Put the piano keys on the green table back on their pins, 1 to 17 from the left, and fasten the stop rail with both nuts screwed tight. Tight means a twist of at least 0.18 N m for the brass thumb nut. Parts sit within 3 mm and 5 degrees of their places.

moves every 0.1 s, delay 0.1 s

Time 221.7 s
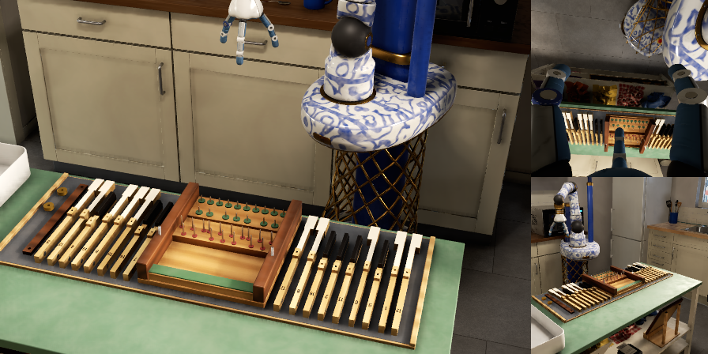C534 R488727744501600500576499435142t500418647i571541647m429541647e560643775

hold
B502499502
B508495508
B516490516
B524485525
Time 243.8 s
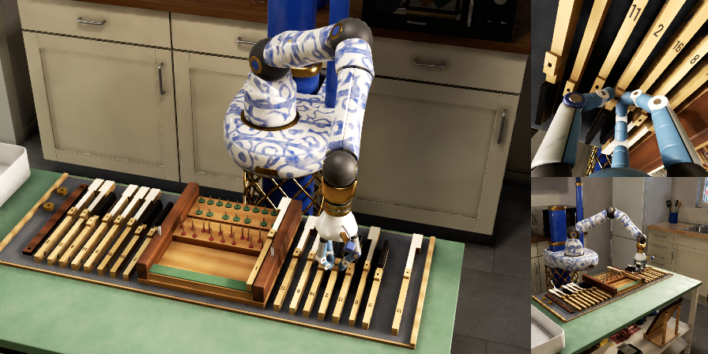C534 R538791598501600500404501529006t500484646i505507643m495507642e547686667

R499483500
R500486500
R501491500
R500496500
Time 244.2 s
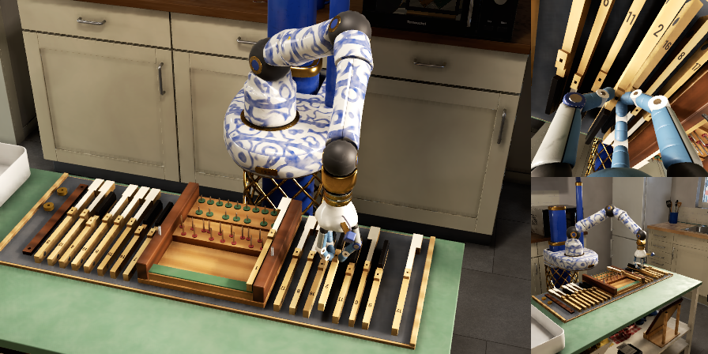C534 R538784598501600500404501529006t500484646i505507643m495507642e547683669

hold
hold
hold
R499493501
R497485502
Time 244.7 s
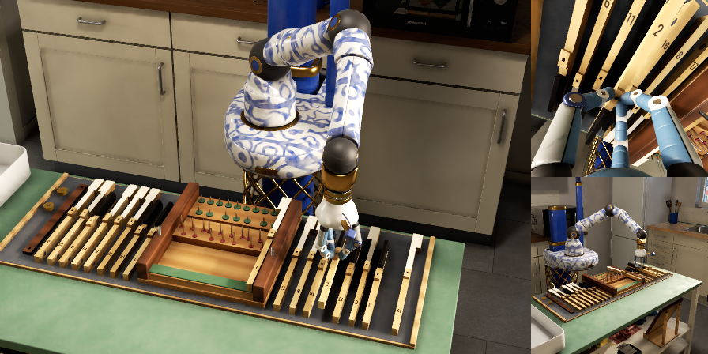C534 R538783598501600500404501529006t500484646i505507643m495507642e546682669

R490475504499500500500
R480470507
R467473512498500499500
R457481515497500499500
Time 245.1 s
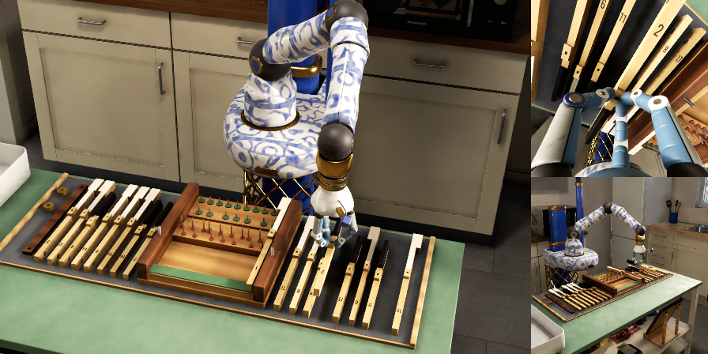C534 R534774599501600499404501529006t500484646i505507643m495507642e544676673

R451490517497501499500e481479509
R451496518498501499500e482483506
R454501517498500500500
R458503515498500500500
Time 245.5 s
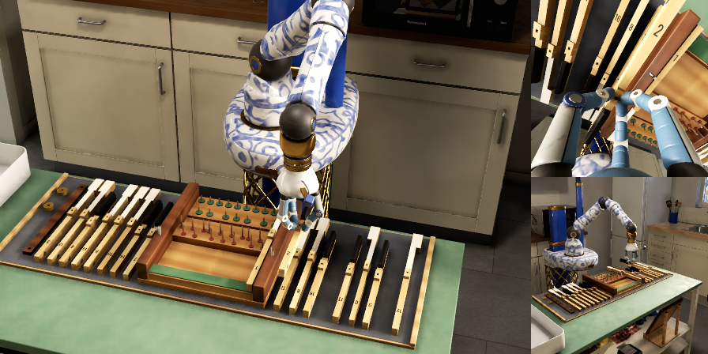C534 R513769607503600494404505529006t500484646i505507643m495507642e534665677

R466505512
R473507509499500500500
R483508506
R490508504
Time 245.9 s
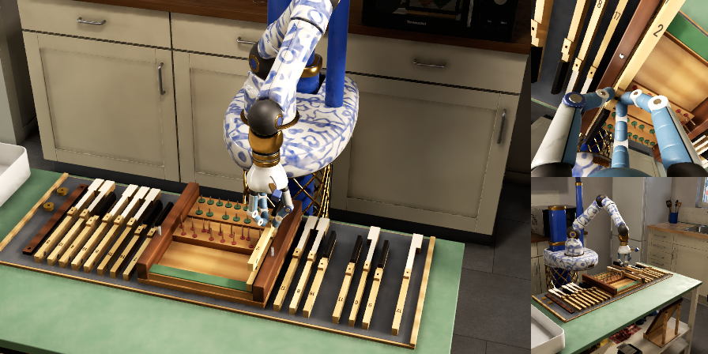C534 R499772611504600492404506529006t500484646i505507643m495507642e528664676

hold
hold
hold
R500500500
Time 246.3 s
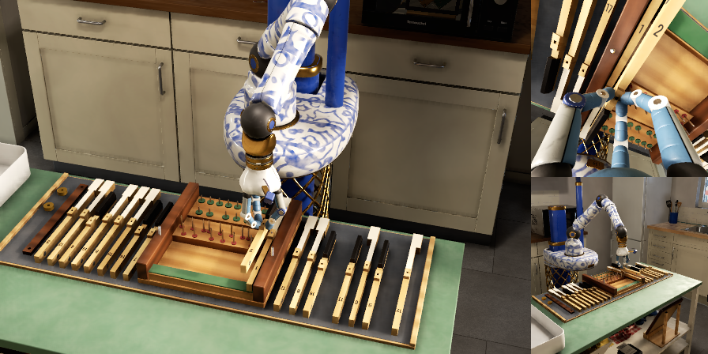C534 R498774612503600492404505529006t500484646i505507643m495507642e527664675

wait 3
R500500500
R500501500500500501500
R500502499
R500503499500500501500
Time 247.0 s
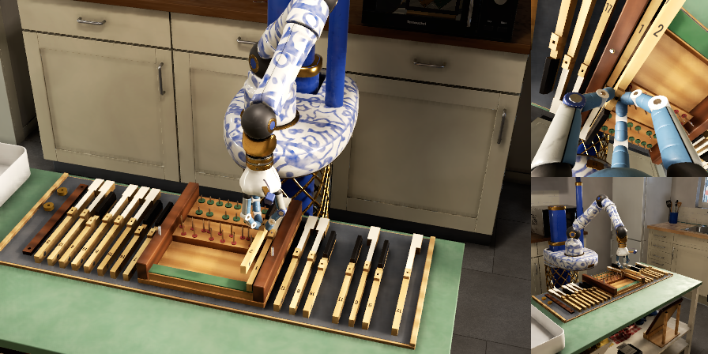C534 R498774612502600492404505529006t500484646i505507643m495507642e528664675

R499503500
R500504500
R500505500
R500506500
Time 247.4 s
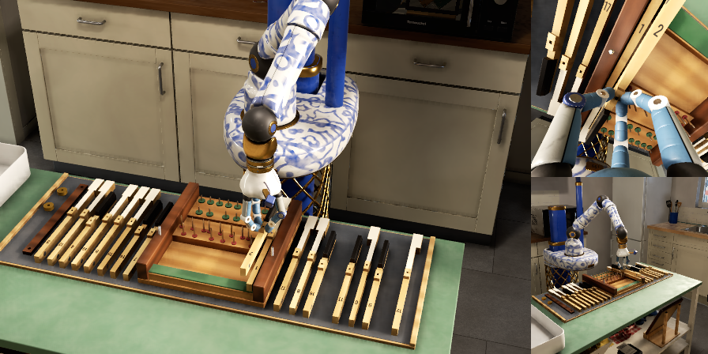C534 R498776612502600492404504529006t500484646i505507643m495507642e528665674

R500506500
R500505500
R500505500
R500506500
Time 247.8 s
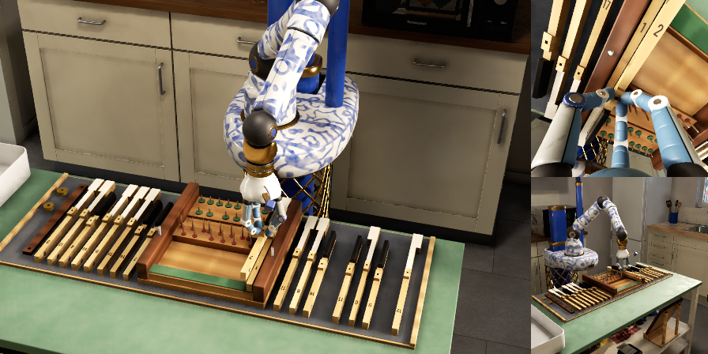C534 R498779611502600492404504529006t500484646i505507643m495507642e528666673

R500506500
R500505500
R500505500
R500506500
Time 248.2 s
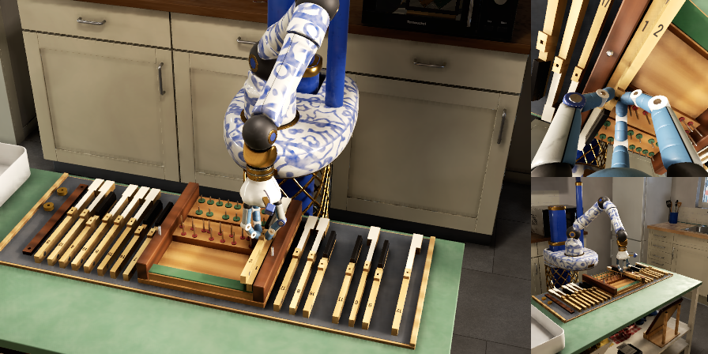C534 R498781611502600492404504529006t500484646i505507643m495507642e528667672

R500505500
hold
Rm520484483
hold
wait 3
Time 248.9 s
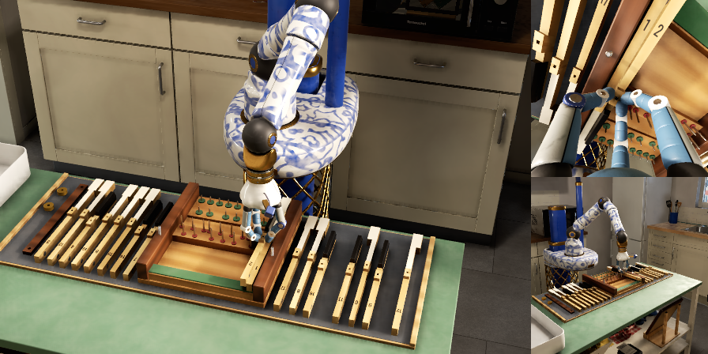C534 R498782611502600492404504529006t500484646i505507643m495507642e528668671

hold
Rt500522488i481485484m518486485
Rt500510495i491493494m509493494
Rt500499500i500500501m500500501
R500500500t500499500i501500500m499500500
Rt500498500i501500500m499501500
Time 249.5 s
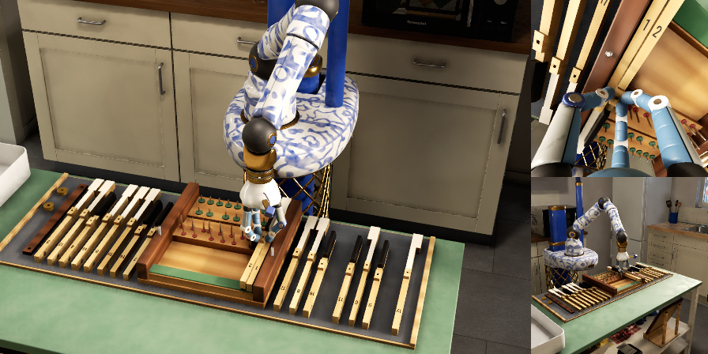C534 R498782611502600492404504529009t500483646i506508644m494508644e528668671

Rt500498500i501500499m499500499
Rt500496500i503501499m497501499
Rt500494500i510503501m491502501
Rt500493501i513504503m488503503
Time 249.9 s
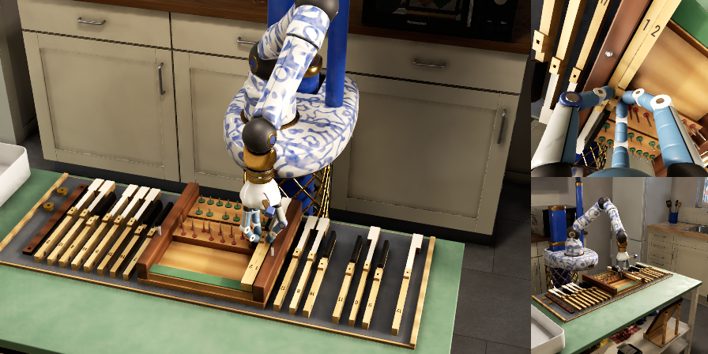C534 R498782611502600492404504529017t500479646i510509643m490510643e528668671

Rt500494501i510503503m489502504
Rt500495501i505501502m489501504
R500495501t500495501m490500503
R498489502t500496501m492499502
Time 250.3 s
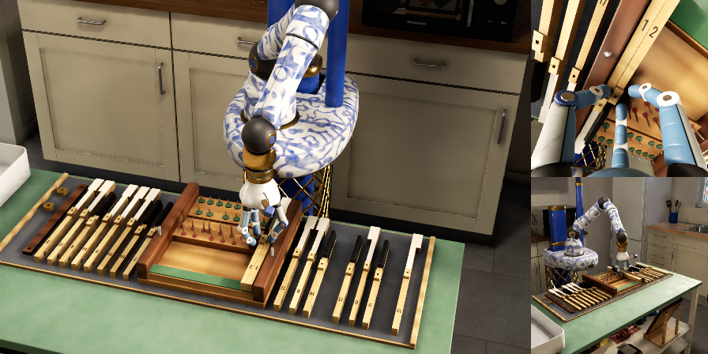C534 R497782611502600492404504529029t500476646i520512646m484513645e528668671

R488483505t500503501i498498500m498497501
R474479509501500500500m502497500
R461483513t500505500
R452491516t500506498i492496497m509496497
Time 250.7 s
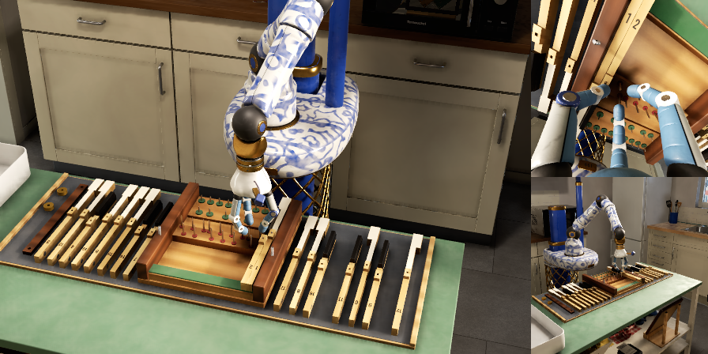C534 R488774615502600493404504529028t500477647i518510646m481510647e523663674

R448498518501501501500t500502500i500501500m501500500
R447500519502500501500i501501500
R447500519i503502501
R447499518
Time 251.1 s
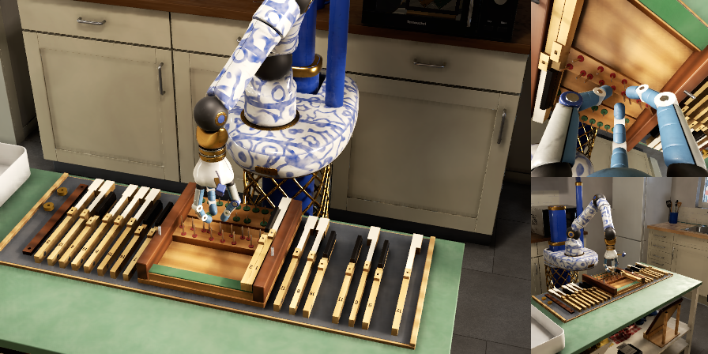C534 R466774622502600494404503529024t500479647i517510646m483510646e511662672

R447499518501500501500i501500501e475505492
R447499518502500501500e475508491
R448500518e473508491
R447500519501501501500
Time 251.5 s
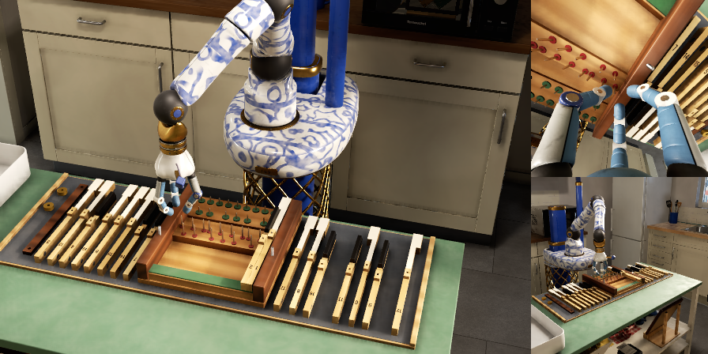C534 R444773630501600496404503529026t500479647i518510647m483510647e500665669

R447500519501500501500
R447499518501500501500
R448499519502500501500
R448500519
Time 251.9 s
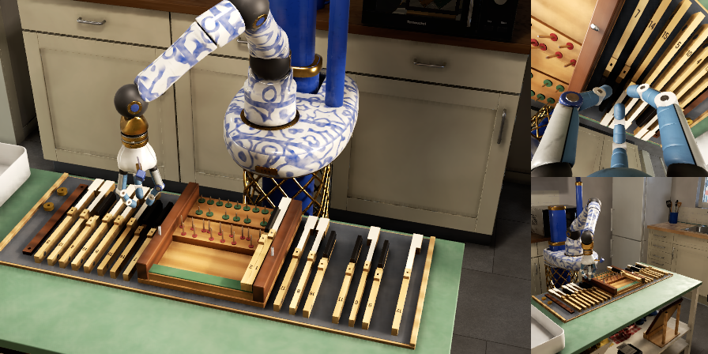C534 R425773636501600497404502529025t500479647i518510647m483510647e490668667

R448500518501500501500
R447500518
R447500519501500501500
R448500518e464523502
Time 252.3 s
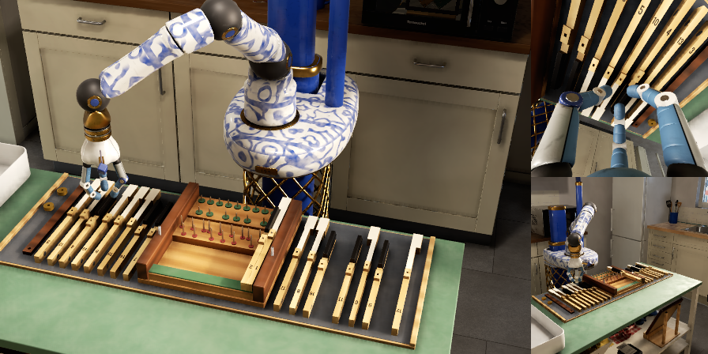C534 R400773645501600499404501529025t500479647i518510647m483510647e471676667

R453507516501500501500
R459515514
R470522511
R483526506
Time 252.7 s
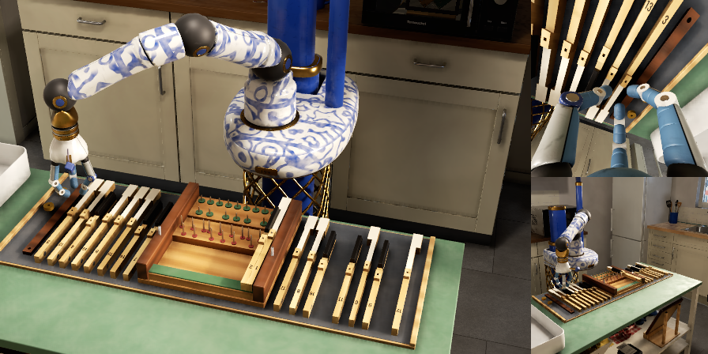C534 R383779651501600501404501529025t500479647i518510647m483510647e457687668

R493523502
R498516501
R499509501
R500504500
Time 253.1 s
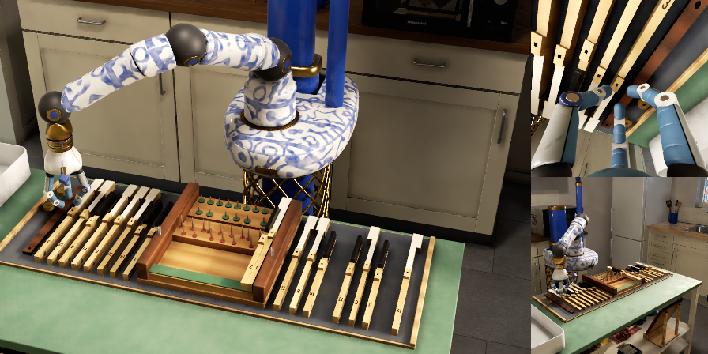C534 R381786652500600500404500529025t500479647i518510647m483510647e454691668

hold
hold
hold
R500503498
R500507496
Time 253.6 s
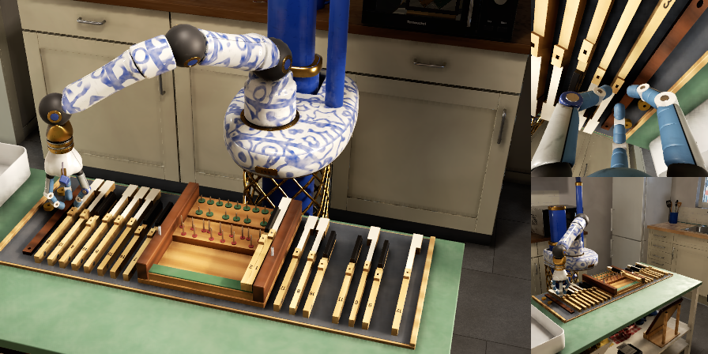C534 R381787652500600500404500529025t500479647i518510647m483510647e454692668

R500511496500500499500
R500512497
R500511498
R501508499
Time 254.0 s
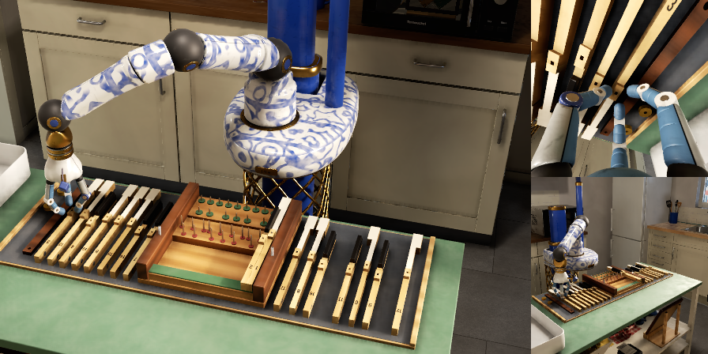C534 R381791650501600500404501529025t500479647i518510647m483510647e453695667

hold
R500501500
R500500500
Rt500506500i495497500m504497500
hold
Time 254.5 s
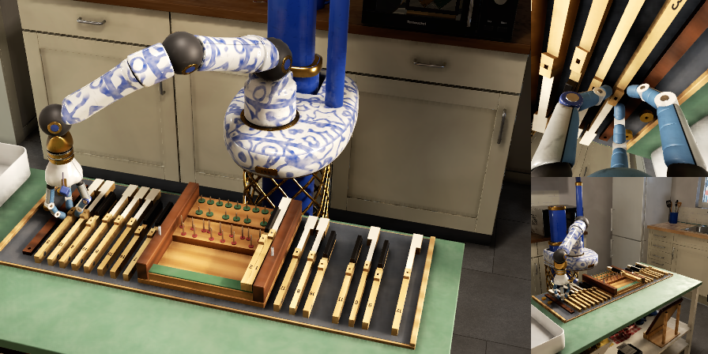C534 R381793650501600500404501529025t500479647i518510647m483510647e453695667

Rt500506500i495497500m505497500
Rt500500499m500500499
Rt500511494i488493493m512493493
Rt500520489i478487485m521487485
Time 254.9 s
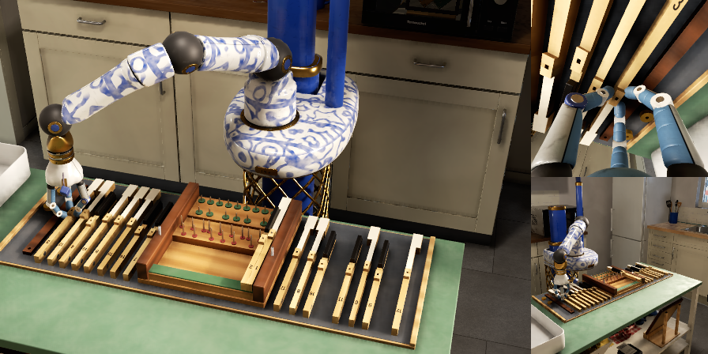C534 R381793650501600500404501529017t500482647i513508647m486509647e453695667

Rt500526485i474483479m527483480
Rt500527484i482483484m518483485
R500498500i480484482m520484483
R500496500t500525485
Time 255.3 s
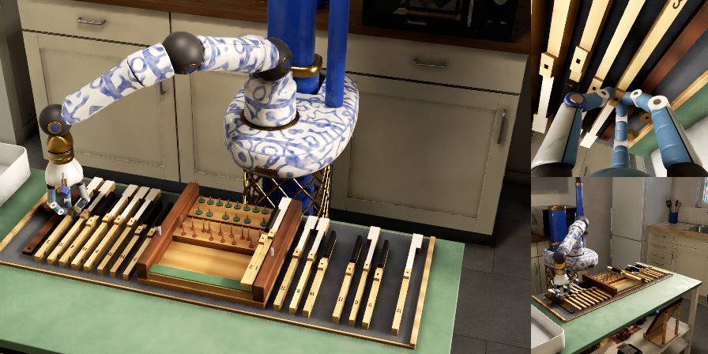C534 R381793650501600500404501529006t500485646i505507643m495507643e453695667

R500491500
R500486500
R500483500
R500483500
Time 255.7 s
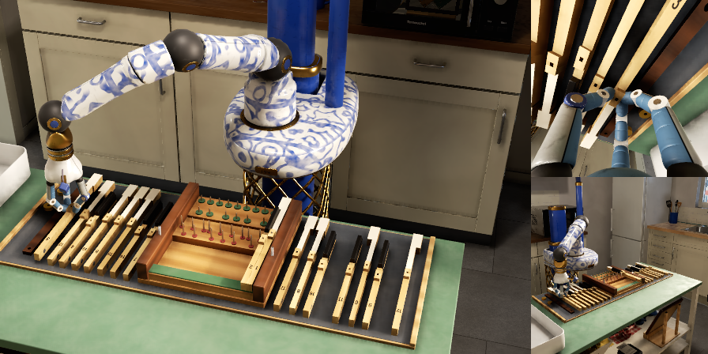C534 R381788650501600500404501529006t500485646i505507643m495507643e454693668

R500486500
R500491500
hold
hold
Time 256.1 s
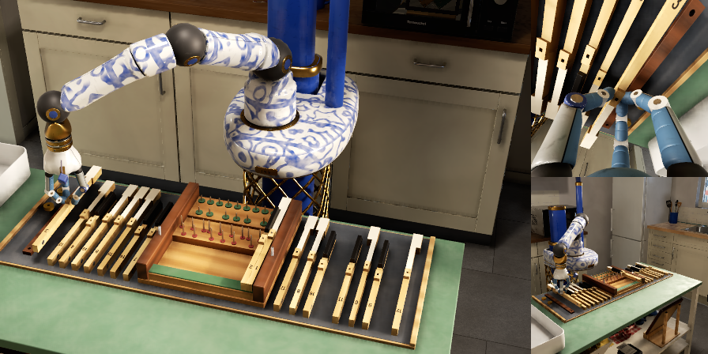C534 R381784650501600500404501529006t500485646i505507643m495507643e454691668

hold
R501492500
R503483500
R513473497
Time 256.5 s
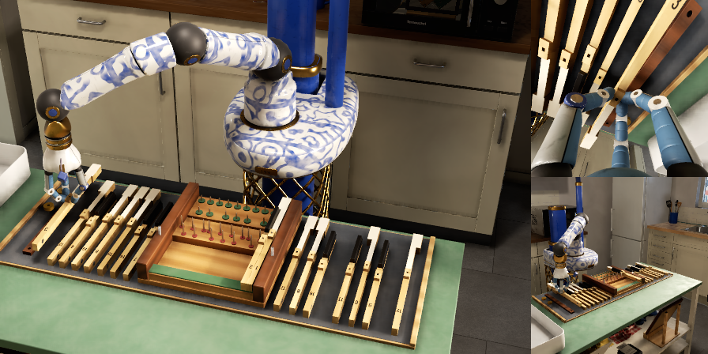C534 R381782650501600500404501529006t500485646i505507643m495507643e454690668

R525469493
R538473489499500500500e535471496
R548482487
R554490485499500499500
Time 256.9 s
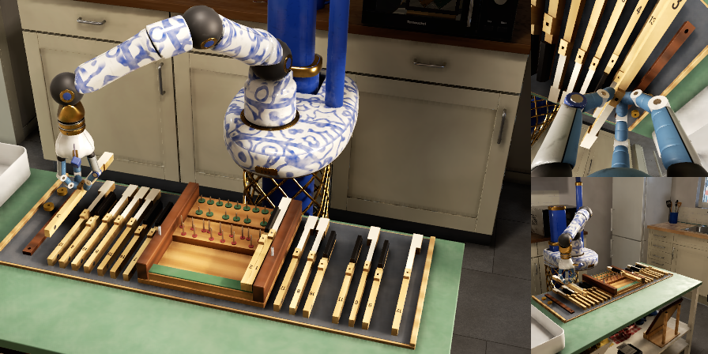C534 R396770646500600499404501529006t500485646i505507643m495507643e468677668

R555496484499500499500
R556499484
R556500484499500499500
R556500484
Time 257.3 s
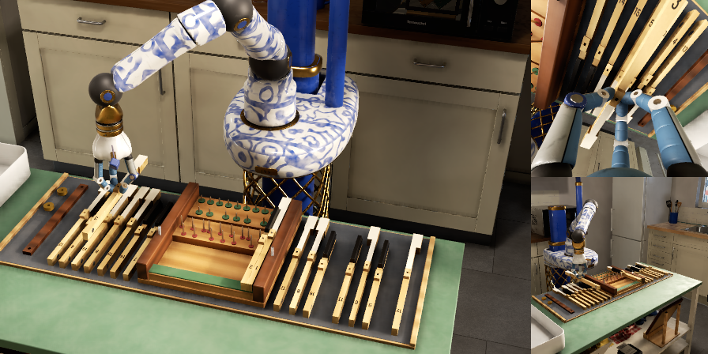C534 R416769640500600498404501529006t500485646i505507643m495507643e481670668

R555500485499500499500e535487505
R555500485499501499500e535488506
R555499485498501499500e532489508
R555499484
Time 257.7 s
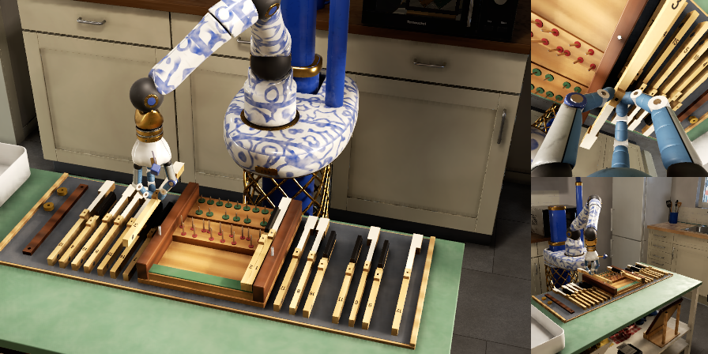C534 R439769634501600496405502530006t500485646i505507643m495507643e496664671

R555500484499500499500
R556500484499500499500
R555500485499500499500
R555500485499500499500
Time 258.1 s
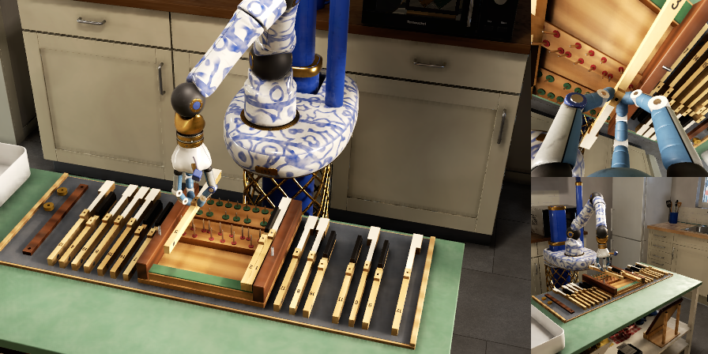C534 R462769627501600494405503530006t500485646i505507643m495507643e509660675

R554500485498500499500
R552501486
R548503487
R540506488
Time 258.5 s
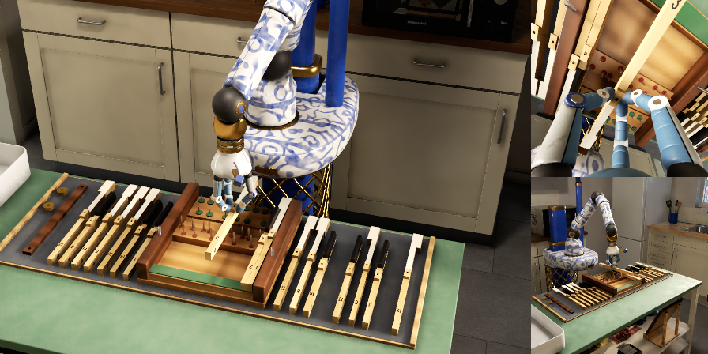C534 R486770621502600492405504530006t500485646i505507643m495507643e521658680

R531507491499500499500e516506499
R519508495
R511508498
R504505499
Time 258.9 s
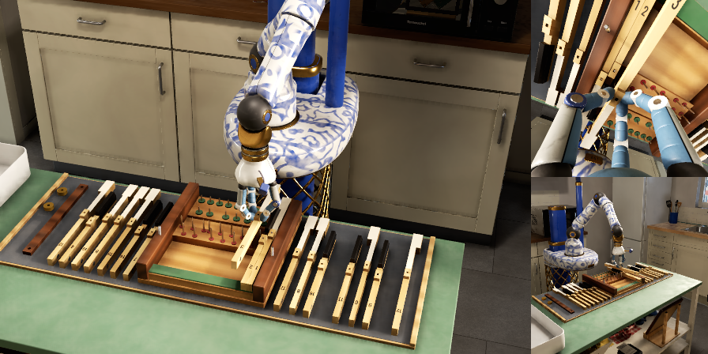C534 R496774618502600492405504530006t500485646i505507643m495507643e526661679

hold
R500500500
hold
hold
hold
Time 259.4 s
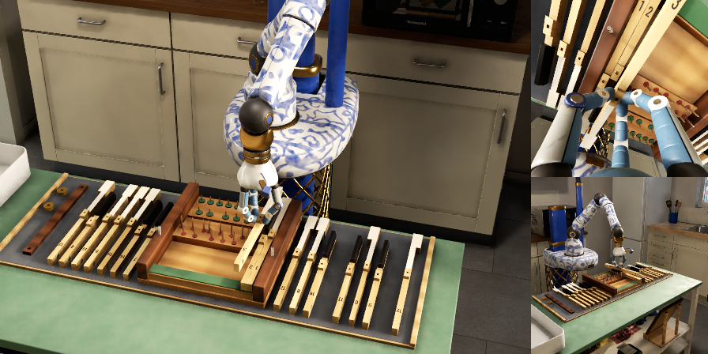C534 R496774618502600492405505530006t500485646i505507643m495507643e526661679

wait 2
R500502501
R500503501
R500505500
R501505500
R501505500499499500500
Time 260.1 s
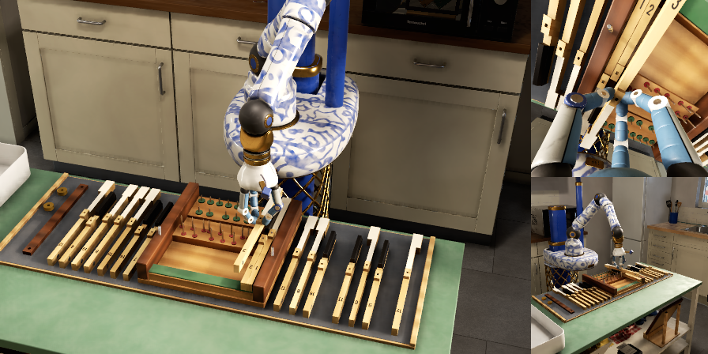C534 R496775618502600492405505530006t500485646i505507643m495507643e526661678

R500505500
R500506500
R500506500
R500505500
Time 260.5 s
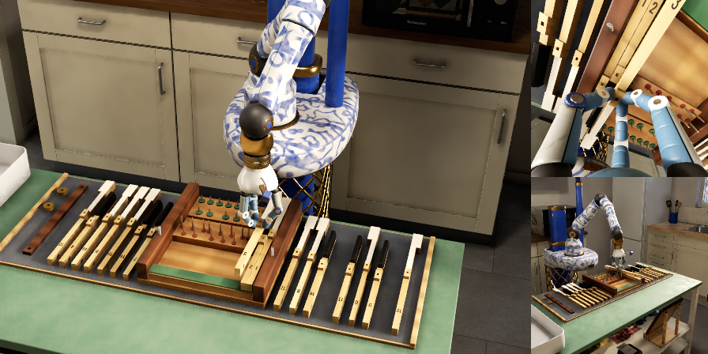C534 R496778618502600491405505529006t500485646i505507643m495508643e526662677

R500505500
R500505500
R501505500
R501505500
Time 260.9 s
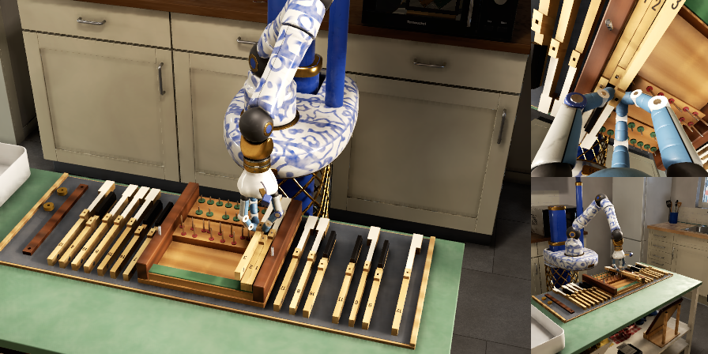C534 R496780618502600491404505529006t500485646i505507643m495508643e526663676

R500504500
hold
R500501500
hold
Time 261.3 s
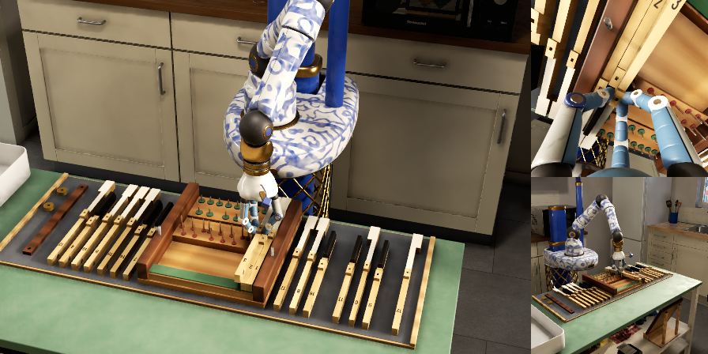C534 R496782618502600491405505529006t500485646i505507643m495508643e526664675

hold
Rt500513494i489491492m511491493
Rt500499500i499500500m501500500
Ri501500500m499500500
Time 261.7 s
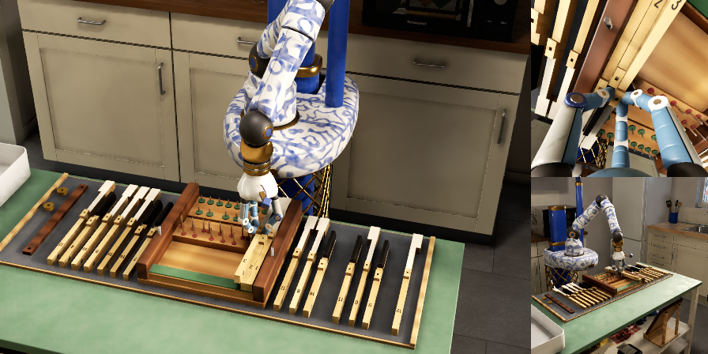C534 R496782618502600491405505529008t500484647i506508644m495508643e526664675

Rt500499500i501500500m499501500
Rt500499499i501500499m499500499
Rt500498499i502501499m498501499
Rt500493500i509503501m491502501
Rt500492501i513503502m487503503
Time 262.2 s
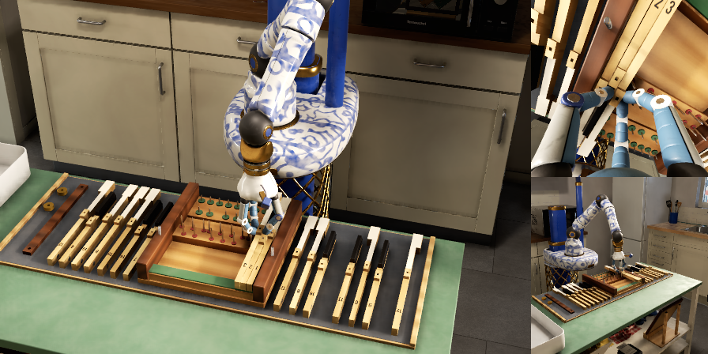C534 R496782618502600491405505529015t500482645i510510644m491510643e526664675

Rt500491501i510502502m490502503
Rt500491502i505501502
R501496499t500490502i504500502m498500501
R500489500501500500500t500490503i504500502
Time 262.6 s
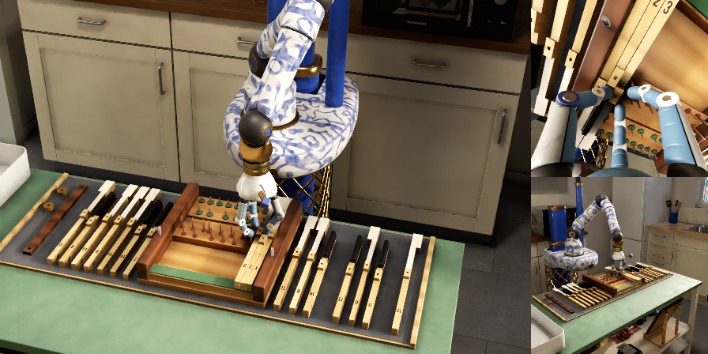C534 R496782619502600491405505529027t500479645i517512645m481512646e526664675

R490483502t500497502i502499501
R474480505501500501500t500506499i493495497m507496498
R459482508501500501500t500518493i481489490m517490491
R450490510502500502500t500502500i499500500m500500501
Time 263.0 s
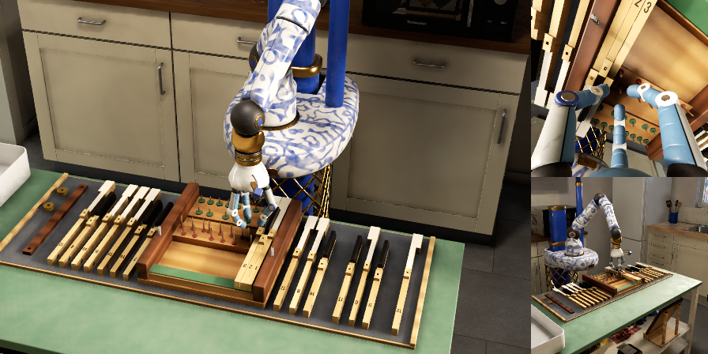C534 R489775620502600492404504529024t500478646i516509645m484510645e524661677

R445496511502500502500t500499501i502501501m499500501
R443499512502500503500t500503500i497498499m504497499
R443500512502500503500t500499501i505503502m496502502
R444500512503500503500e479509486
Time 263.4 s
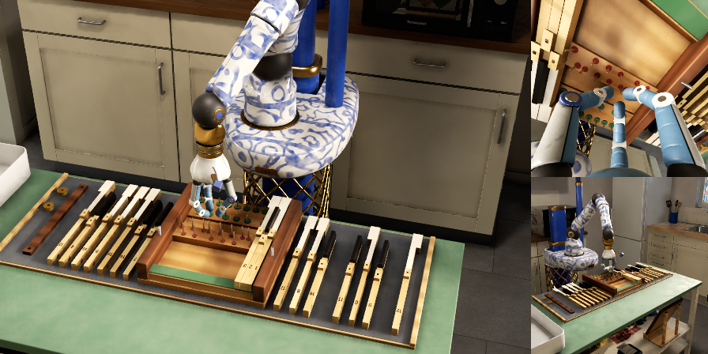C534 R464773625499600495404500529012t500484645i511506643m489506644e511662673

R444500512503500503500t500496502e478511485
R444499512502500504500
R444499512502500504500
R444500512502500503500
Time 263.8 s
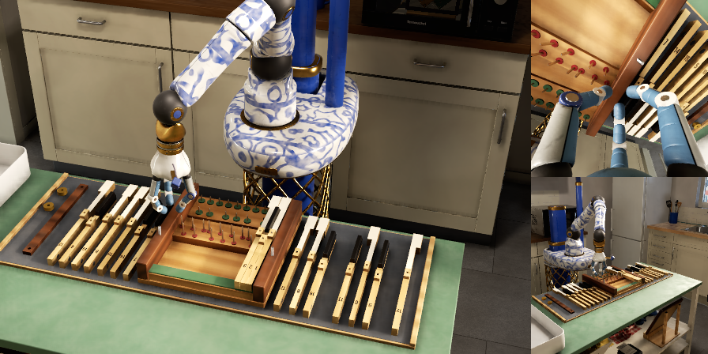C534 R440773630494600499404495529024t500480646i518510646m483510646e501666668

R445500511502500503500
R444500511502500504500
R444500512502500504500
R444500512502500503500
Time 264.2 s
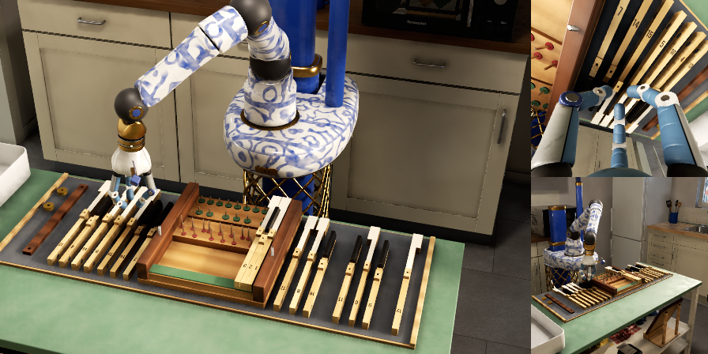C534 R420773634491600501405491529025t500480646i518510646m483510647e491670665

R448505511502500503500
R454514509
R466523507501500502500e476525492
R479527504
